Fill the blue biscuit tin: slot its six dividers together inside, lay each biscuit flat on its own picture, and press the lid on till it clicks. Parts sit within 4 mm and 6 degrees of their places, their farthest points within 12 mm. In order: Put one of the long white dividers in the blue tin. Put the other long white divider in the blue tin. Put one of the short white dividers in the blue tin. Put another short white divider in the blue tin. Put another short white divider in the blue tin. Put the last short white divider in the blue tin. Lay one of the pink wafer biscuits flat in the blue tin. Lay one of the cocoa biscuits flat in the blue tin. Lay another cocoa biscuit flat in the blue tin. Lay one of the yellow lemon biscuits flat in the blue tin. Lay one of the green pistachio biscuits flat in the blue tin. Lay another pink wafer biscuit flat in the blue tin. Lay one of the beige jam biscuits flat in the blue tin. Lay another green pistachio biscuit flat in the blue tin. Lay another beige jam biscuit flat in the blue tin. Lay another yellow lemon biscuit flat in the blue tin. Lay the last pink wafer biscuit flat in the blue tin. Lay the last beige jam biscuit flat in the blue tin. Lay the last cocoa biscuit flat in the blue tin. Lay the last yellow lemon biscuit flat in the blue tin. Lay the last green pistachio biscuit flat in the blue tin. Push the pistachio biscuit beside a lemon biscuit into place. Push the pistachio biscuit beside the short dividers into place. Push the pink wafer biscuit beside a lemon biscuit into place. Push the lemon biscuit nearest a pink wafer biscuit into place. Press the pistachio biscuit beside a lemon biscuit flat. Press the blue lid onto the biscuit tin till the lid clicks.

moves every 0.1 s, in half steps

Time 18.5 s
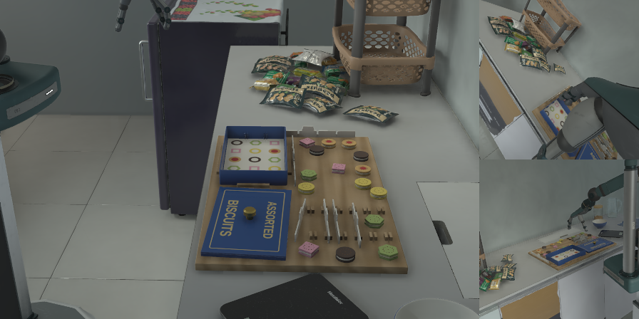C526 R436611670500600501596500527096t515488623i521606624m504606625e329530634

hold
Rm500498500
Ri498500500m500481499
Ri496500500m500456485
Ri495500500m501444462
Rm502457456
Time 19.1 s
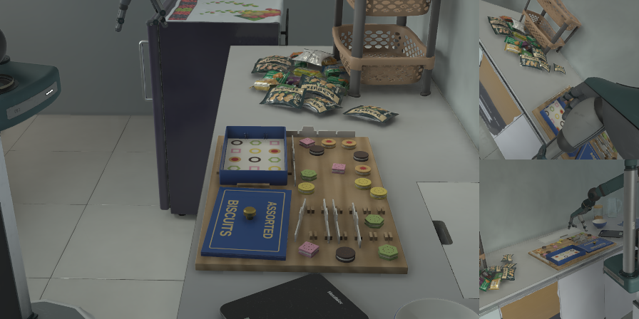C526 R436611670500600501596500527077t515488623i517605624m505554601e329530634

Ri498500500m502481467
Rm501495486
Rm501498493
Rt500501500i499499500m500500495
R507498488500504500500t500511501i499489501
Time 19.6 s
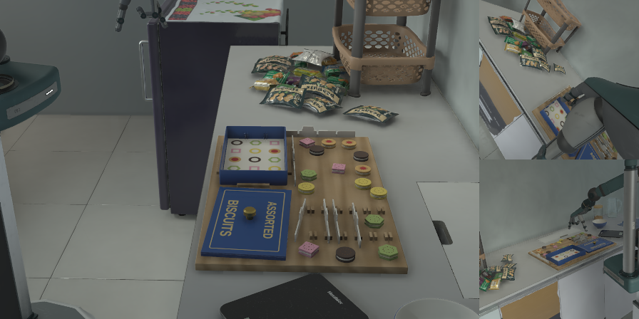C526 R436611670500600501596500527070t515489623i515604624m506543575e329530634

R520498468499510503500t500514501
R534496442499518503500t500515501i500485501
R544496420500526504500t500513500i500487500
R547494403498530505500t500513500i500487500
R544496393498530505500t500513500i500489500
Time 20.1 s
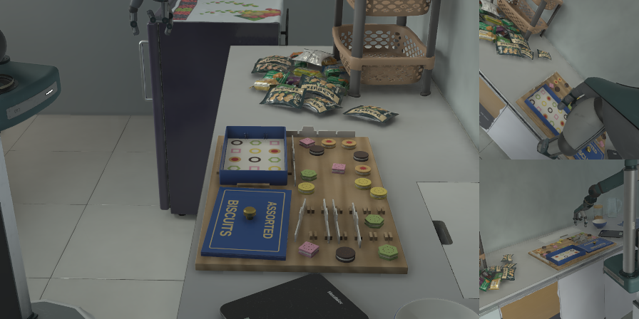C526 R445610652496600501600504508038t515510624i515582625m506544574e334529638

R539496386498530505500t500512500i500488500
R533496383498530505500t500510500i500488500
R526496382500530504500t500509500i500488500
R520498380500530504500t500509500i500490500
R512498379500528504500t500509500i500495500
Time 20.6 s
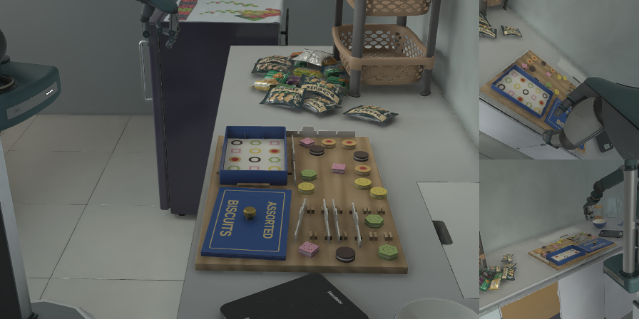C526 R452609624491600503598509481015t515525625i515566626m506544574e343529639

R504500377500528504500t500502499i500496499
R499500377500528504500t501512497i502486496m500500498
R493500377500528504500t500503499i500495499m500499500
R486500378500528504500t501511497i502490497m500500498
R478502378500528504500t499495501i499507502m500500501
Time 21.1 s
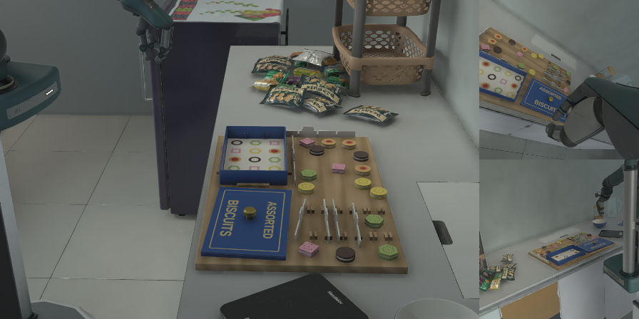C526 R451609595488599507590513458000t516535622i517555623m506543573e352529636

R472502380500526504500t500502500i500499500m500501500
R469502382500526504500t499494502i498507502m500500502
R460504384503526505500t500497501i499504501
R455504386502526504500
R450504389502526504500
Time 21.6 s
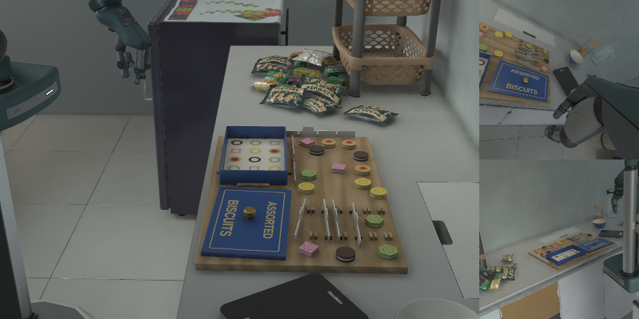C526 R443610567487598511577518439007t515530624i515562625m506544575e357530629

R444504391502526504500
R439506394502526504500
R433506397502524504500
R429506401502524504500
R426506404504524503500
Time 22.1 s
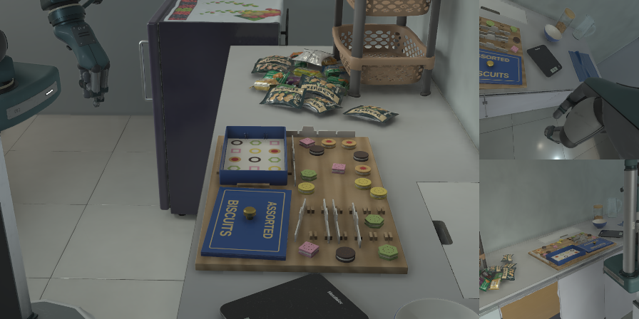C526 R429611545487598517563521425008t515530624i515562625m506544575e360532621

R421508409504524503500
R417508413504524503500
R412508418504524503500
R410506421504524503500
R405508426503524501500
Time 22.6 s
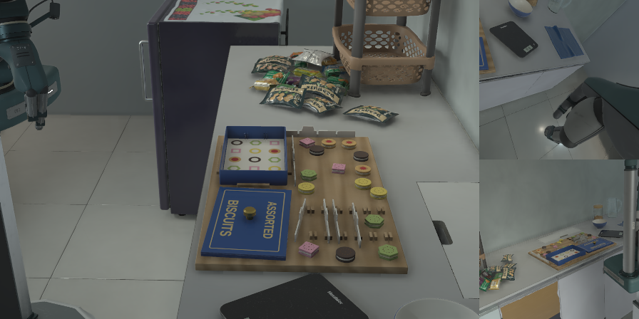C526 R407613522489597524542526413008t515530624i515562625m506544575e359535611

R403510431503522501500
R402508438504522503500
R405508443504520503500
R419508454503518501500
R439506469501514502500
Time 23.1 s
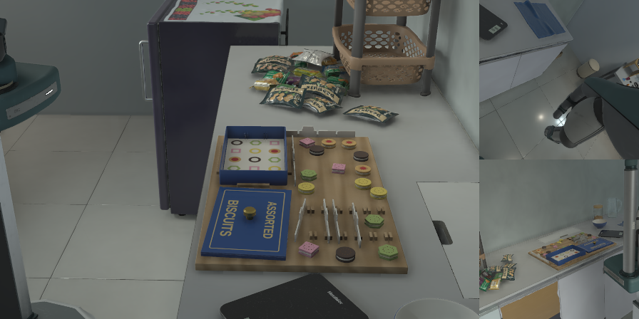C526 R385616508493596528525529408008t515530624i515562625m506544575e355537603

R461502483500508500500
R481502493
hold
hold
hold
R500502500
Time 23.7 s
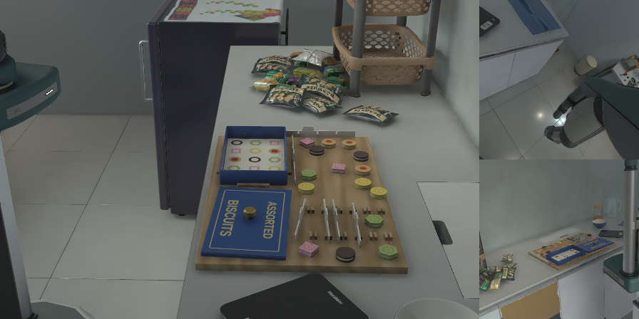C526 R382616506493596528523529407008t515530624i515562625m506544575e354538601

R500510500e500512500
R500524500e500526500
R500536500e500540500
R500546500e500544500
R500556500e501546497
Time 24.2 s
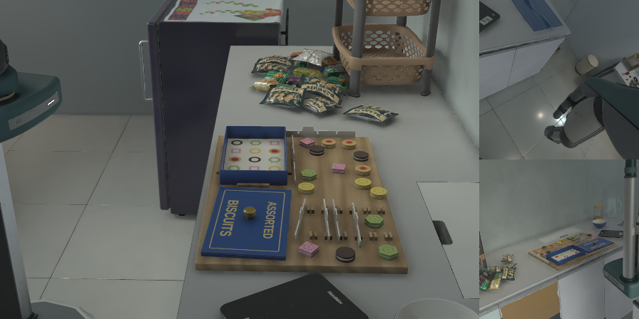C526 R382625506493596528523529407008t515530624i515562625m506544575e354545601

R500554500e501544497
R500546500e500544500
R500542500e500544500
R500542500e500544500
R500540500e500542500
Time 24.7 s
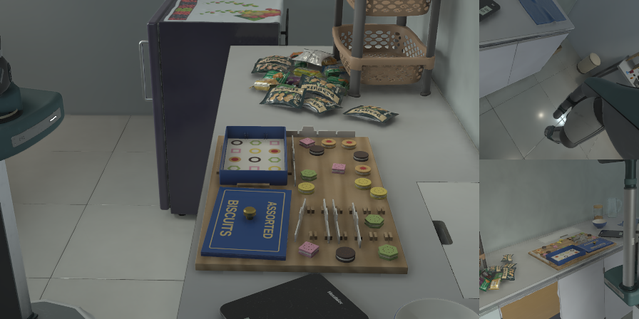C526 R382637506493596528523529407008t515530624i515562625m506544575e354556601

R500542500e500542500
R500542500e500542500
R500544500e500544500
R500542500e500544500
R500542500e500544500
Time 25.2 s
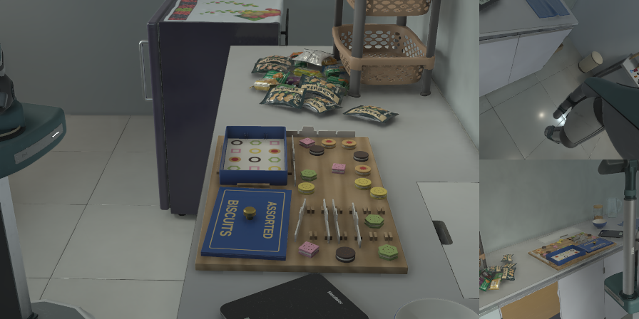C526 R382647506493596528523529407008t515530624i515562625m506544575e354567601

R500542500e500544500
R500542500e500544500
R500542500e500544500
R500540500e500544500
R500530500e499542503
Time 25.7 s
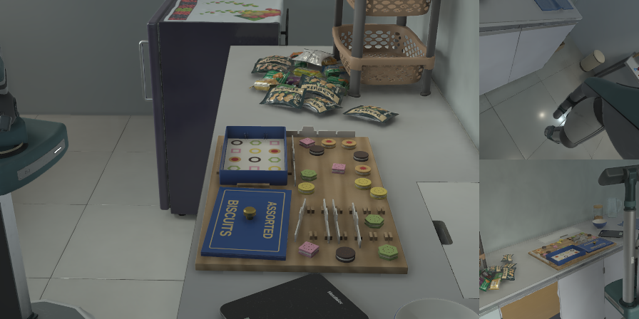C526 R382659506493596528523529407008t515530624i515562625m506544575e354579601

R500516500e499526503
hold
hold
hold
hold
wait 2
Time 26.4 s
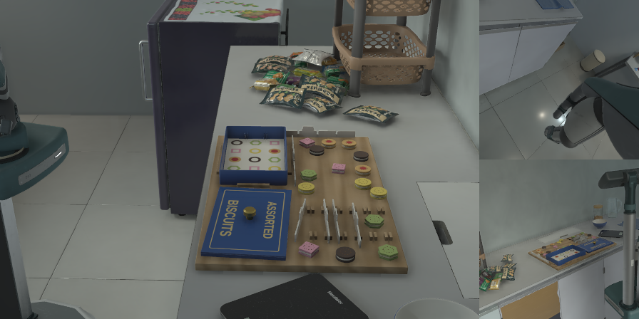C526 R382660506493596528523529407008t515530624i515562625m506544575e354582601

B500500503
B500500508
B500500513
B500500517
B500500521
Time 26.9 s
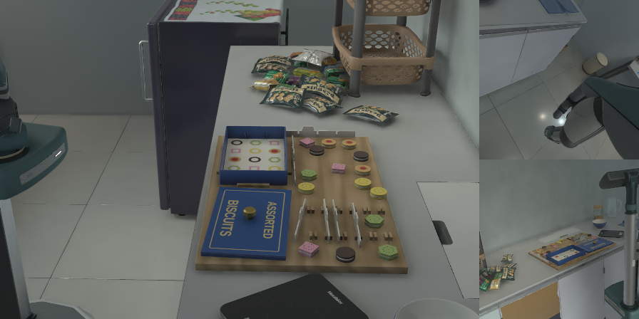C526 R386660508492596528526529408008t515530624i515562625m506544575e355582602

B500500525
B500500529
R501500502 B500500533
B500500537
B500500542
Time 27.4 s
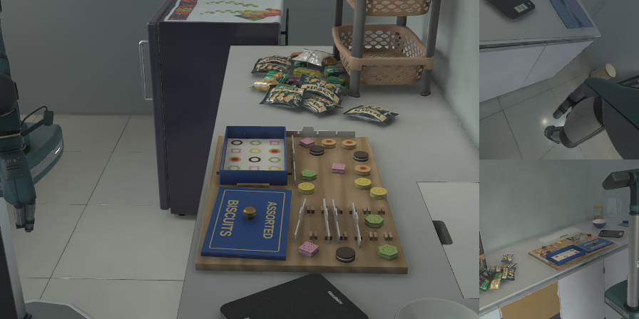C526 R402660516489596527537529412008t515530624i515562625m506544575e360582605

B500500545
B500500549
B500500552
B500500557
B500500560
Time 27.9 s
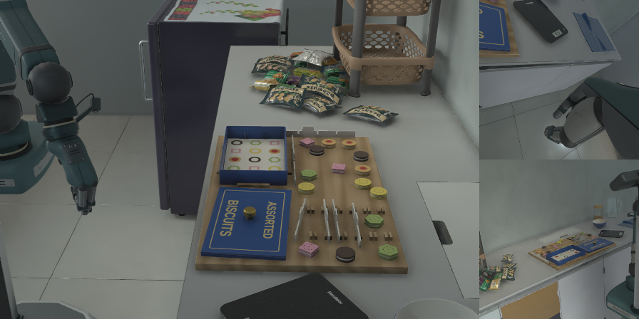C526 R425660532484596524553529420008t515530624i515562625m506544575e366582611

R502502502 B500500563
B500500566
B500500569
B500500571
B500500574
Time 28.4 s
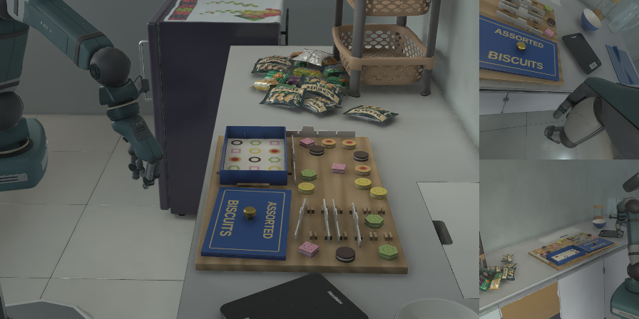C526 R447660555479596520569529434008t515530624i515562625m506544575e373582621

B500500577
B500500580
B500500581
B500500583
B500500585
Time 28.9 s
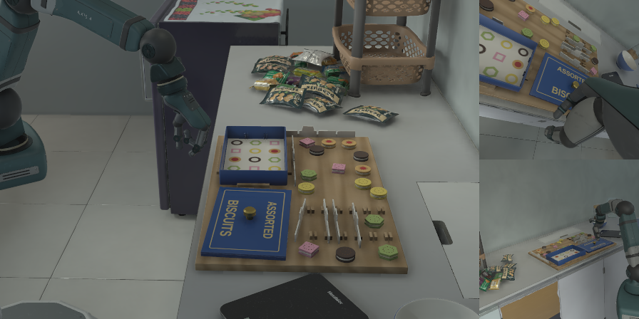C526 R467660592474596514585529456008t515530624i515562625m506544575e378582634

B500500587
B500500588
B500500590
B500500591
R500498503500498500500 B500500592
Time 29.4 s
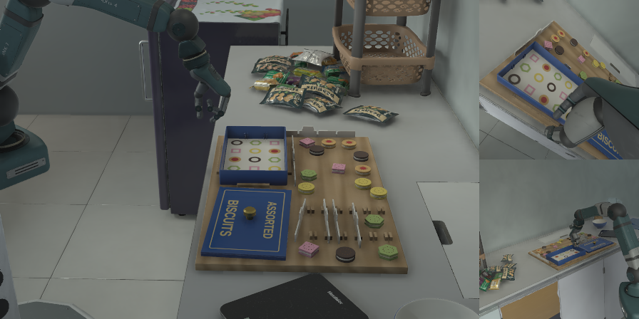C526 R477660643471596504595529488008t515530624i515562625m506544575e378582649

B500500592
R500500500500500500500 B500500593
B500500592
B500500593
B500500593
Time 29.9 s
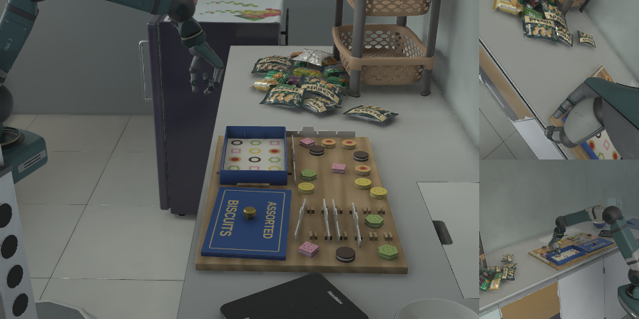C526 R470660686471596495594529517008t515530624i515562625m506544575e374582665

B500500592
B500500591
B500500590
B500500590
B500500588
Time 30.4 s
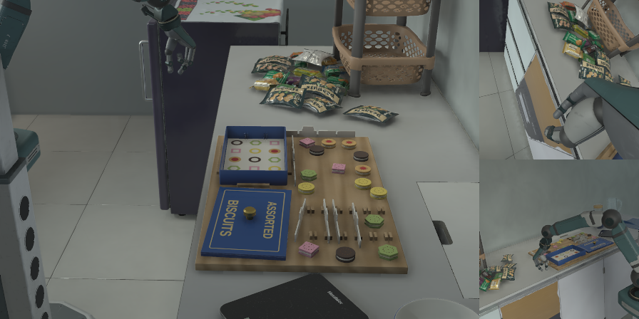C526 R446660733475596485582529549008t515530624i515562625m506544575e365582678

B500500586
B500500585
B500500583
B500500581
B500500579
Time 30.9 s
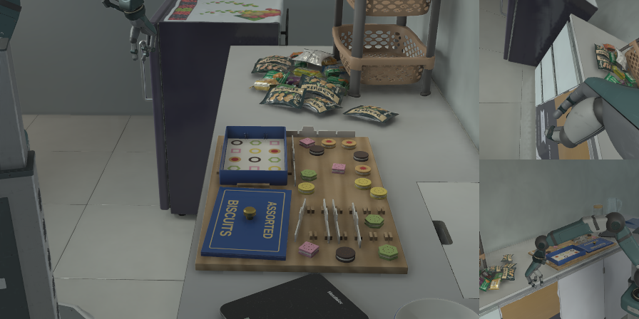C526 R415660763480596478564529571008t515530624i515562625m506544575e353582686

B500500576
B500500574
B500500570
B500500568
R500500500 B500500565
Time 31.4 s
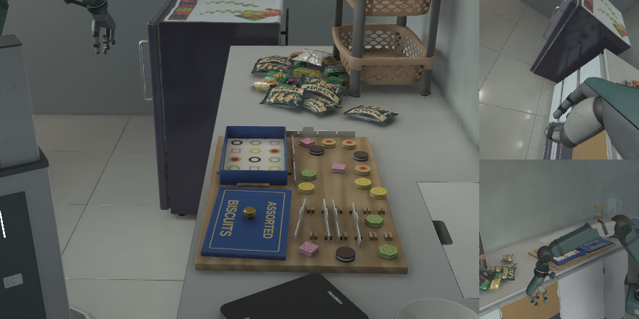C526 R385660780486596474545529584008t515530624i515562625m506544575e341582691

B500500562
B500500558
B500500555
R500500500 B500500551
B500500547
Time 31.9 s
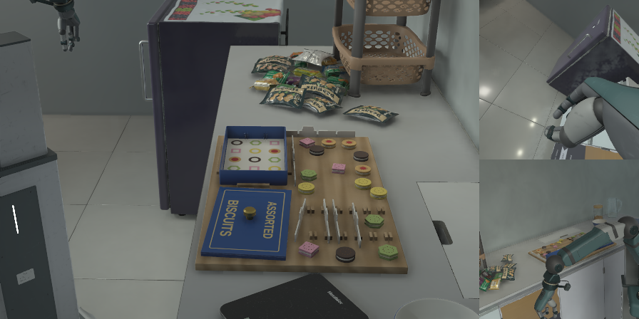C526 R353660788492596472525529592008t515530624i515562625m506544575e331582692

B500500543
B500500540
R500500500 B500500536
B500500532
B500500528
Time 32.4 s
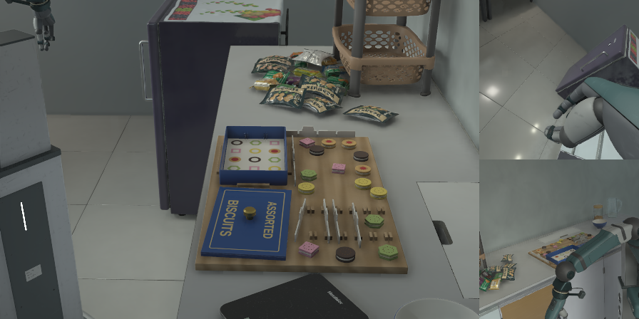C526 R334660790496596471513529595008t515530624i515562625m506544575e325582692

B500500523
R501500499 B500500519
B500500515
R503498500 B500500510
B500500506
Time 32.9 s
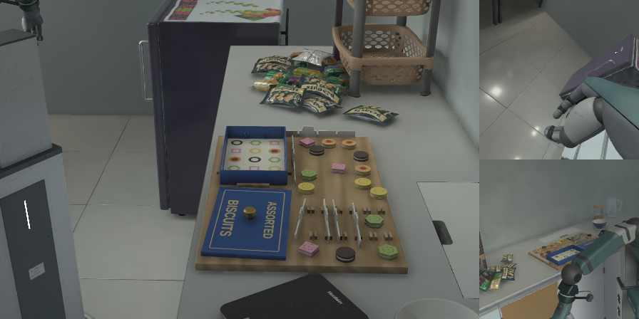C526 R326660790498596471508529595008t515530624i515562625m506544575e322582691

B499500501
B494500495
B486500486
R501500499 B478500477
B469501470
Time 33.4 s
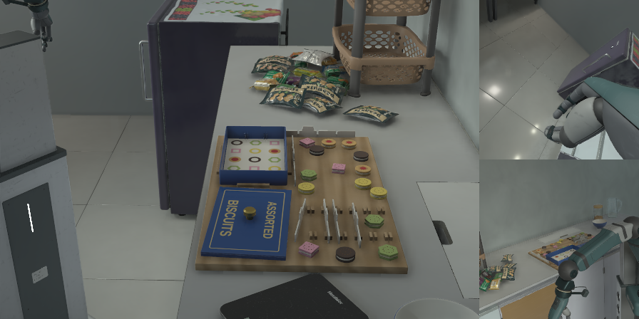C526 R337660786497596471511529595008t515530624i515562625m506544575e327582688

R501500499 B462501462
B454502456
B448502450
R500500500500502500500 B442503445
B438503440
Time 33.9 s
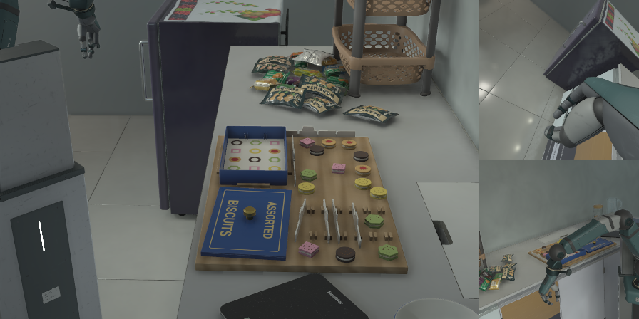C526 R376660768492596472526529592008t515530624i515562625m506544575e352582672

R503500499 B433504436
B429504434
R501498498 B427505431
B426505430
B426505429
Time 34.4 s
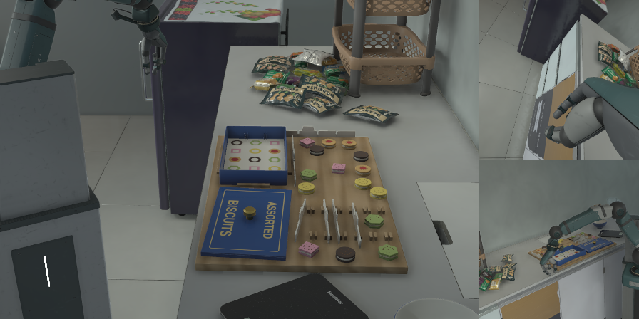C526 R431660728485596475548529583008t515530624i515562625m506544575e385582641

B426505431
B428505431
B430505434
B433504438
B437504442
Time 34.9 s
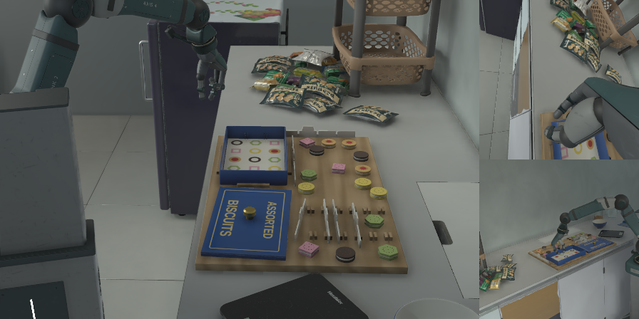C526 R475660675479596479567529568008t515530624i515562625m506544575e409582601

B443503447
B449503452
B455503459
B462502465
R498500502 B471502474
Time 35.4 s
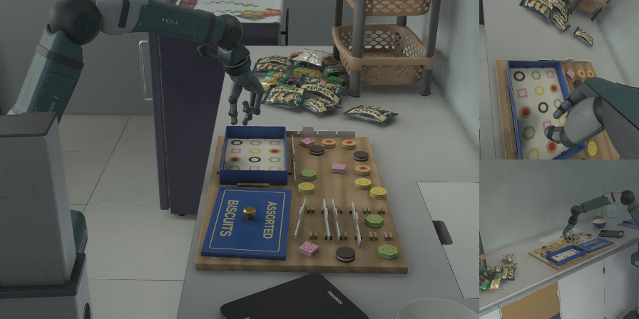C526 R498660629476596483578529555008t515530624i515562625m506544575e419582571

B479501481
B487501488
hold
hold
hold
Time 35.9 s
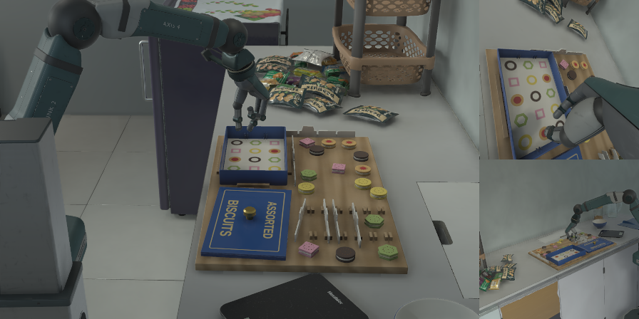C526 R500660623476596484579529553008t515530624i515562625m506544575e420582564

R500500500
hold
hold
hold
hold
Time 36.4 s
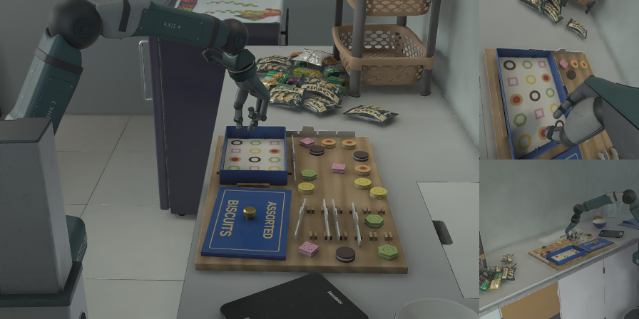C526 R501660622475596484580529553008t515530624i515562625m506544575e421582564

hold
R500500500500500500500 B500500500
E491501
E468502
E435504
E401506
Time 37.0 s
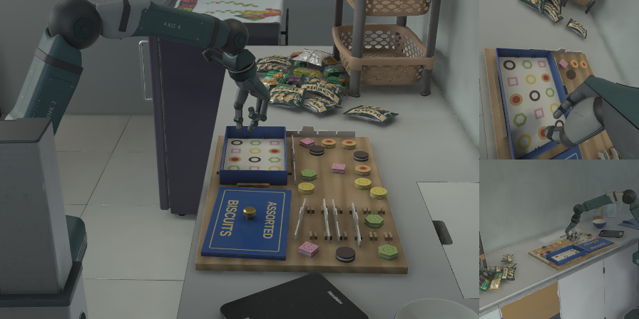C526 R501660622475596484580529553008t515530624i515562625m506544575e421582564

E374507
E359508
E358508
E372508
E400506
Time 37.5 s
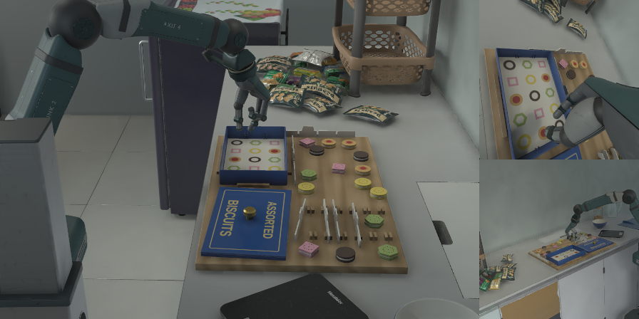C526 R501660622475596484580529553008t515530624i515562625m506544575e421582564

E437504
hold
hold
hold
hold
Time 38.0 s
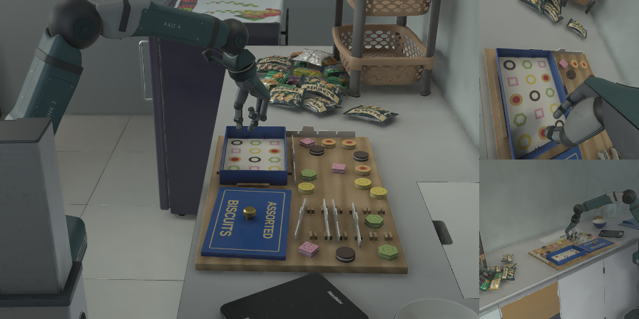C526 R501660622475596484580529553008t515530624i515562625m506544575e421582564

hold
hold
R504512493503502495500
R508524484508504488500
R512538472513506480500
R515546465515506474500
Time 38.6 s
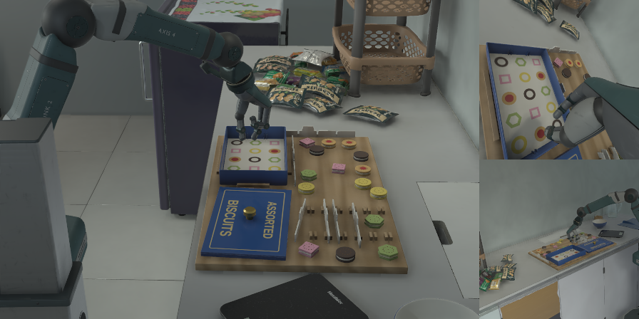C526 R503666619485598491583518552008t515530624i515562625m506544575e419581561

R516552463516508472500
R517548466515508474500
R514538473511506479500
R510526480507504486500
R505514489504502493500
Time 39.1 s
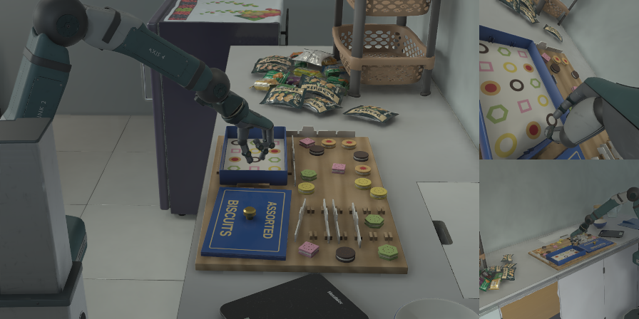C526 R507676612503600502587497548008t515530624i515562625m506544575e416579557

hold
hold
hold
R507488513497494496500
R516480531495486493500
R526482551493478487500
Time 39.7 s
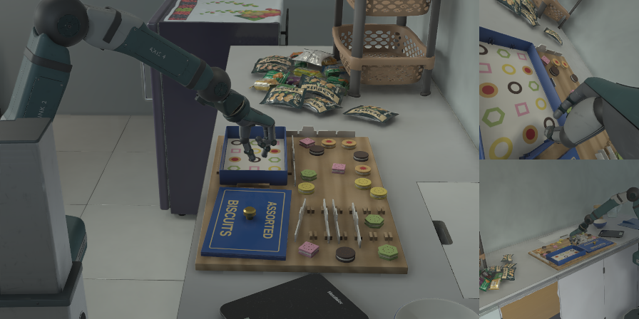C526 R509674615505600500585495552008t515530624i515562625m506544575e417579558

R534490566490472484500
R537496577489468481500
R537500582488468480500
R537500582489468478500
R537500582489468477500
